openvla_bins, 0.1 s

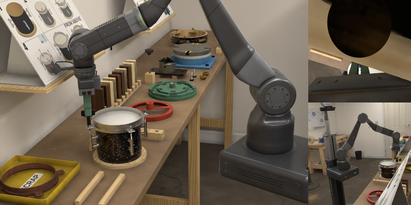R -208 28 1615, 3 93 36, -17 -35 92, 5. Base. Camera 1618, -3 -93 -36

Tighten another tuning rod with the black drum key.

128 128 128 128 143 134 1 128 128 128
